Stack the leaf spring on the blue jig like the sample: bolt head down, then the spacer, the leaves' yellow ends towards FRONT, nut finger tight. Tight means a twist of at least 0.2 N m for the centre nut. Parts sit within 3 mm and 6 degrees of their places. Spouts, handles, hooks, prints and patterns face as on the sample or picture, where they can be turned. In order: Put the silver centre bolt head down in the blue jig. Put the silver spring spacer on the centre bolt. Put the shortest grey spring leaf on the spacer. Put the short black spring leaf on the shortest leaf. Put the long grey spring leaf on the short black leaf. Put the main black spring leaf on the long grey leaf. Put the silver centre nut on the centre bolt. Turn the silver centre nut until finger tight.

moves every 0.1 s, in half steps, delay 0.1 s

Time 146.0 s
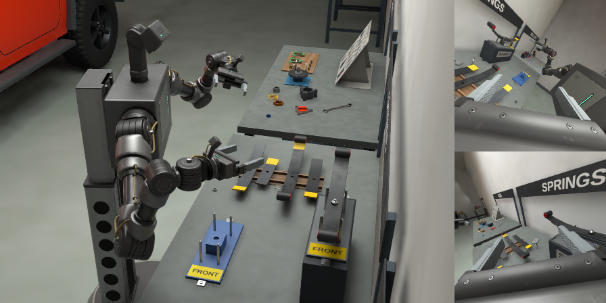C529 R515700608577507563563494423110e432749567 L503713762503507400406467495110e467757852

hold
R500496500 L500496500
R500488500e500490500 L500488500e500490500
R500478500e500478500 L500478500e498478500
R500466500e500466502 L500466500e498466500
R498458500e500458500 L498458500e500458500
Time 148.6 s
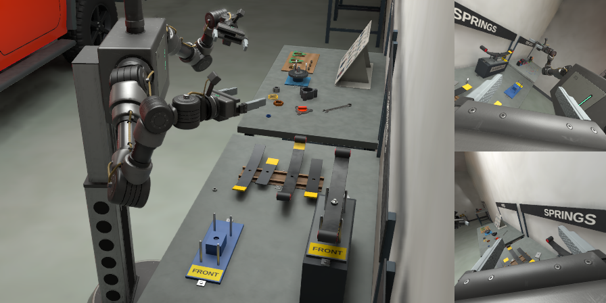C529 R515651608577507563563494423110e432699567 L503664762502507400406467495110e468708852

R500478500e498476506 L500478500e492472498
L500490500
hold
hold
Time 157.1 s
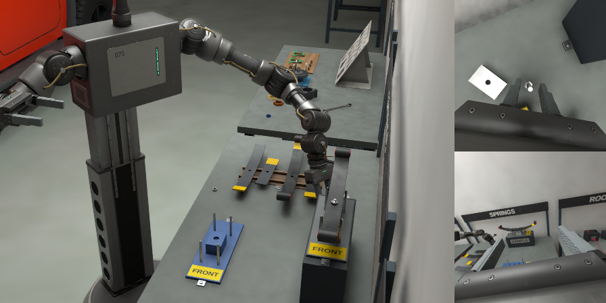C529 R389647568598507482482494402110e304696605 L588781664523592469419500442036e550696740

hold
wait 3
L500500502500500500464
hold
hold
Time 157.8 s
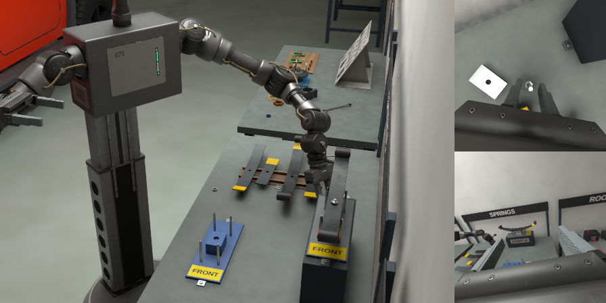C529 R389647568598507482482494402110e304696605 L588781665523592469419500442019e550696740

hold
hold
hold
L500486500
L500462500
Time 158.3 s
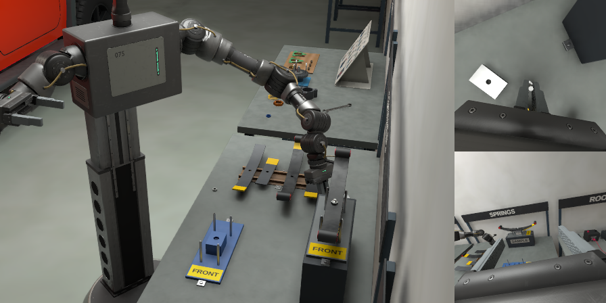C529 R389647568598507482482494402110e304696605 L588781665523592469419500442008e550696740

L500434498
L496412498500504502500
L480402493500508502500
L453408482500510500500
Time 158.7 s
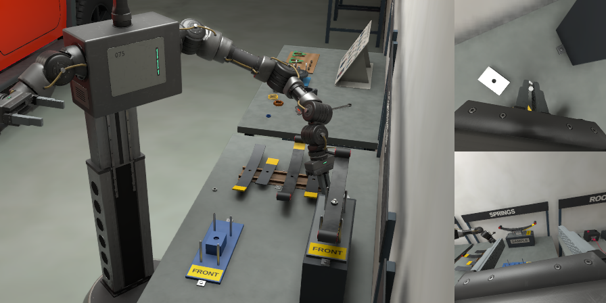C529 R389647568598507482482494402110e304696605 L588767664522592469418500443008e554689743

L425430471500510500500
L402452462500510500500
L392474458500510502500
L388484456500510502500
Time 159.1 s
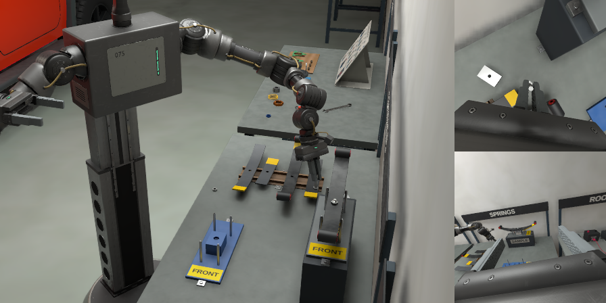C529 R389647568598507482482494402110e304696605 L572755659520592467414500449008e554687741

L390488454500510500500e498494450
L390488452500510500500e502476440
L392488450500510500500e503460428
L392488446500510502500e499454416
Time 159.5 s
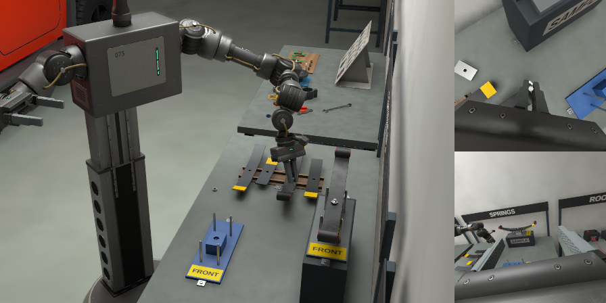C529 R389647568598507482482494402110e304696605 L550752650518592465411500454008e554684730

L396488444500510502500e492454410
L398486440500512502500e482454401
L401486436500510500500e472464397
L405486432500510500500e464460393
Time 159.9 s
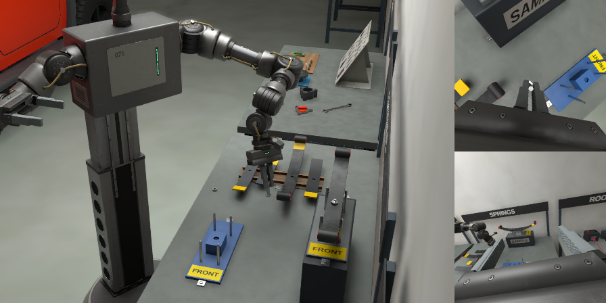C529 R389648568598507482482494402110e304696605 L529750638515592464408500461008e551675710

L405486428500510500500e454468394
L409486425500510500500
L409488425500510500500e438482404
L409492425500510500500e434474406
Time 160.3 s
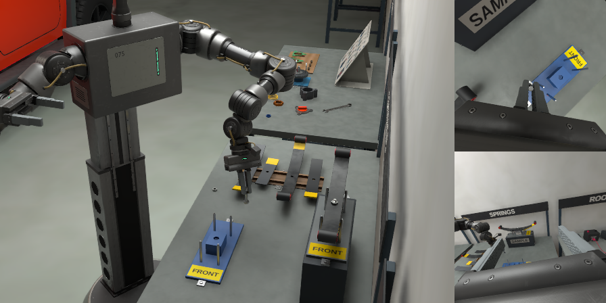C529 R389647568598507482482494402110e304696605 L510747623512592463405500467008e540670690

L415508427500510500500e431490417
L421534433500510500500e431518433
L442560450500510500500e446548460
L469578473498508500500e465566487
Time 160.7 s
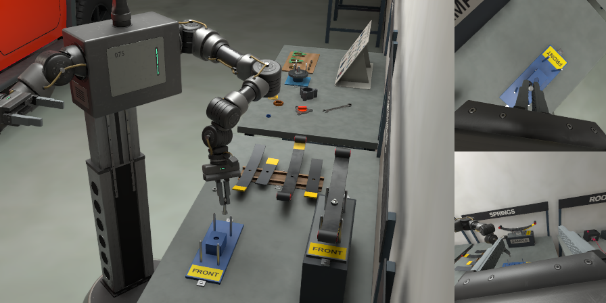C529 R389647568598507482482494402110e304696605 L493751609510592463403500474008e527672676

L494578494498506500500e486560507
L502564502
L502542504
L500520502
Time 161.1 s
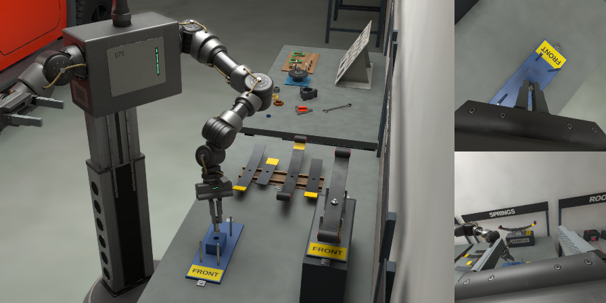C529 R389647568598507482482494402110e304696605 L491765607509592462403500478008e524681677

hold
hold
hold
L500504500
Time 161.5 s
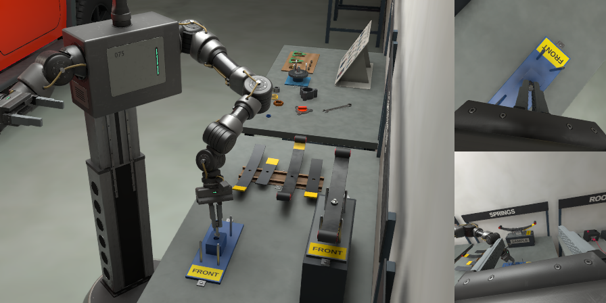C529 R389648568598507482482494402110e304696605 L491766607509592462403500478008e524682677

L496510500
L496516500
L498518500500498500500
L500516500500490500500
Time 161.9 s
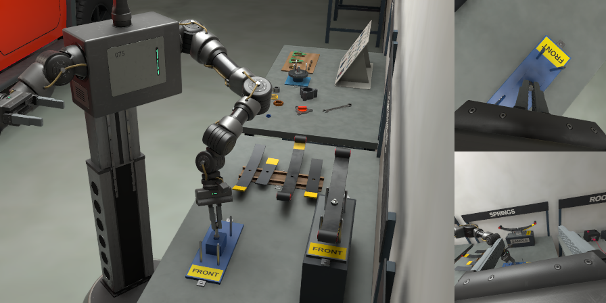C529 R389647568598507482482494402110e304696605 L491769607509592462403500477008e523684677

L502512502500482500500
L502508500500478500500
L502502500500478500500
L502504500500476500500
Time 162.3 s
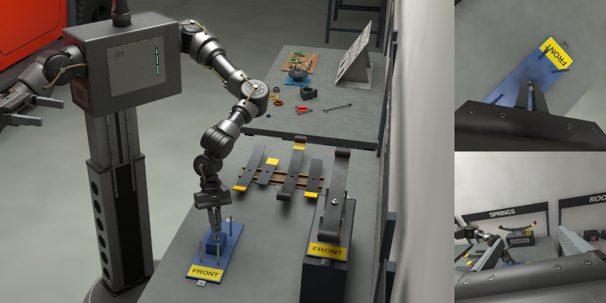C529 R389647568598507482482494402110e304696605 L490770607513592464406500466008e520686675

L502504500500478500500
L502504502500484500500
hold
hold
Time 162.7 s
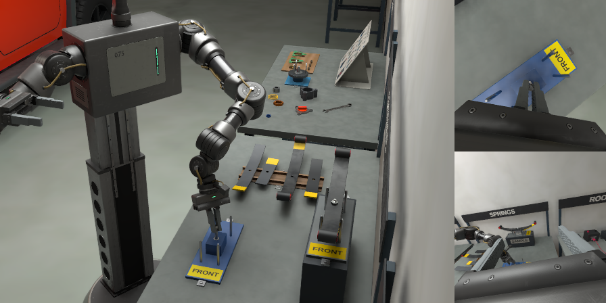C529 R389648568598507482482494402110e304696605 L490770607518592465411500455008e518686674

hold
L502504502500500500540
L502504502500500500540
L502504500500498500540
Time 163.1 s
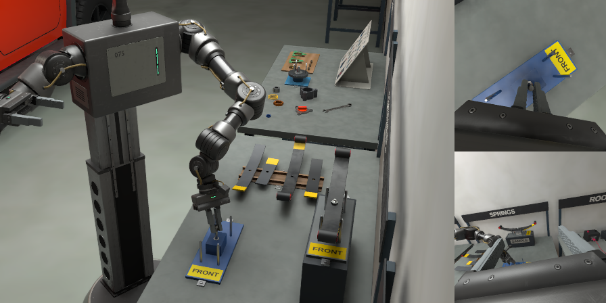C529 R389648568598507482482494402110e304696605 L491771607518592465411500455027e518687674

L500500500500498500537
hold
hold
hold
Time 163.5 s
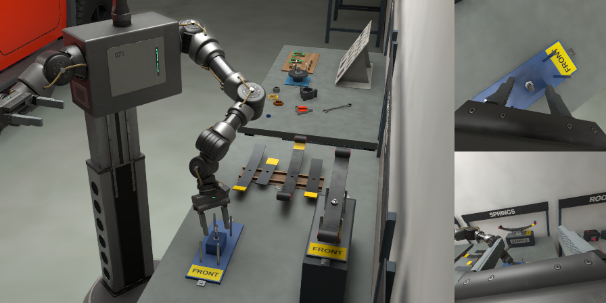C529 R389647568598507482482494402110e304696605 L491771607518592465411500454064e518687674

hold
L502488500
L502464500
L506440504
L519424513500496500500
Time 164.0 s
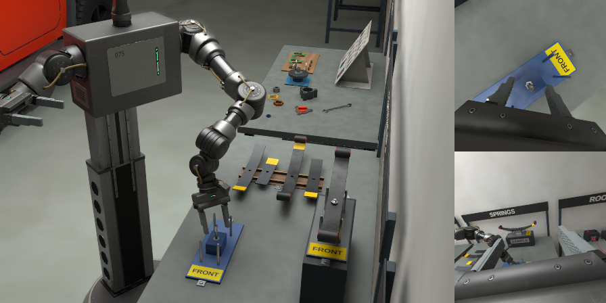C529 R389647568598507482482494402110e304696605 L491767607518592465411500454064e520683674

L543430528500488500500e538438509
L572454545500480500500e553432522
L592482558502474500500e560448538
L601500564502470502500e560476552
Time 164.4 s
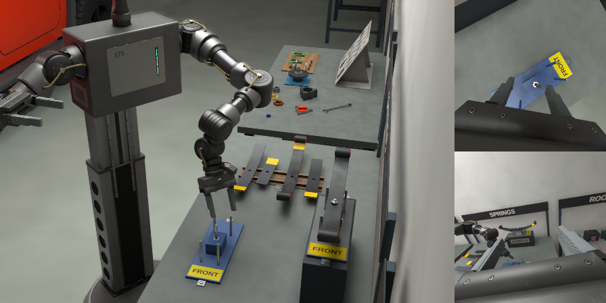C529 R389648568598507482482494402110e304696605 L501755614521592467416500446064e529672678

L601508564502468502500e556494558
L599512564500468500500e552500560
L599510564500468500500
L599510564500468500500
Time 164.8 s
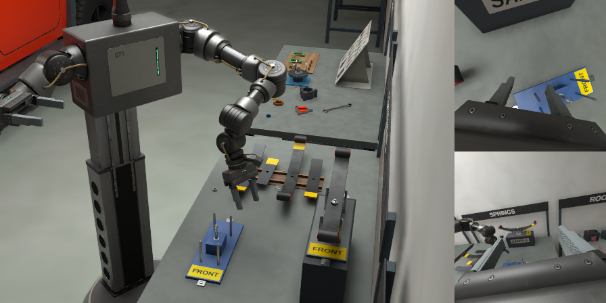C529 R389647568598507482482494402110e304696605 L521757626527592472430499429064e540671690

L599510564500468500500
L599512564500468498500
L599510564502468498500
L599510566502468500500
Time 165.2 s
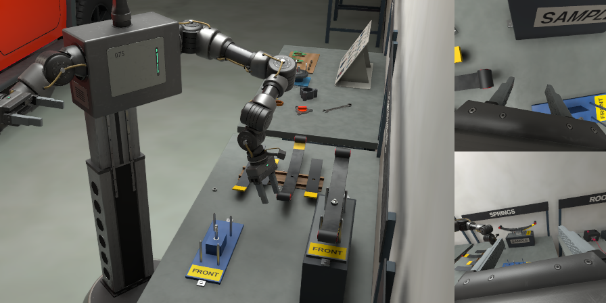C529 R389647568598507482482494402110e304696605 L541759639533592479447500415064e548672703

L597508564500470500500
L597510564500470500500
L599510564500468500500e520494551
L599510566500468500500
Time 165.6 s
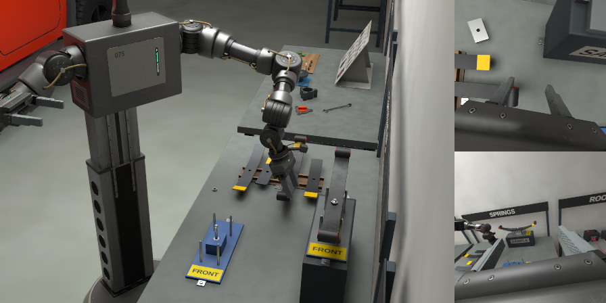C529 R389647568598507482482494402110e304696605 L561761652536592487467500406064e553672715

L597510564500468498500
L595510564500468498500
L597510564500468500500
L597510566500468500500
